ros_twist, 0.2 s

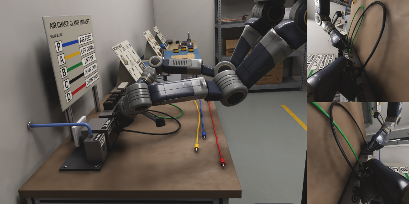R 687 -54 890, 64 4 -77, -3 100 3, 3, tips 17 34 107, 18 58 109, 6 45 63, -10 43 55, -22 42 50. L 688 157 892, 65 -6 -75, 6 100 -4, 3, tips 19 -34 107, 18 -57 109, 6 -45 63, -10 -43 56, -22 -42 51. Base. Camera 425 1006 1282, 14 -94 -32, -99 -11 -9

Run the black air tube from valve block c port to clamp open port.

right_twist: {linear: {x: 0.011, y: -0.001, z: 0.002}, angular: {x: 0.00, y: 0.00, z: 0.00}}
right_gripper: {position: 0.000}
right_thumb: {thumb_x: -0.011, thumb_y: -0.070, thumb_z: 0.038}
right_index: {index_x: -0.016, index_y: 0.072, index_z: 0.053}
right_middle: {middle_x: 0.000, middle_y: 0.000, middle_z: 0.000}
right_ring: {ring_x: 0.000, ring_y: 0.000, ring_z: 0.000}
right_little: {little_x: 0.000, little_y: 0.000, little_z: 0.000}
left_twist: {linear: {x: 0.013, y: 0.000, z: 0.005}, angular: {x: 0.00, y: 0.00, z: 0.00}}
left_gripper: {position: 0.000}
left_thumb: {thumb_x: -0.001, thumb_y: 0.078, thumb_z: 0.048}
left_index: {index_x: -0.016, index_y: -0.069, index_z: 0.046}
left_middle: {middle_x: 0.000, middle_y: 0.000, middle_z: 0.000}
left_ring: {ring_x: 0.000, ring_y: 0.000, ring_z: 0.000}
left_little: {little_x: 0.000, little_y: 0.000, little_z: 0.000}
cmd_vel: {linear: {x: -0.002, y: 0.000}, angular: {z: 0.00}}
